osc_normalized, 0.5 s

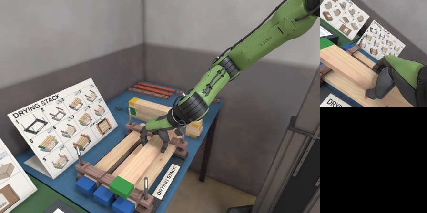R 364 -497 151, 0 -7 -100, 17 -98 7, 52, tips 16 14 125, 24 81 126, 6 81 125, -10 43 55. Base. Camera 776 -179 609, -70 -51 -50, -60 80 3

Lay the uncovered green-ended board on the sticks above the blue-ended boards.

[-0.008, 0.005, -0.194, 0.065, 0.010, -0.001, 0.22, 0.000, 0.000, 0.000, 0.000, 0.000, 0.000, 0.000, 0.000, 0.000, 0.000, 0.000, 0.000, 0.000, 0.000, 0.000]
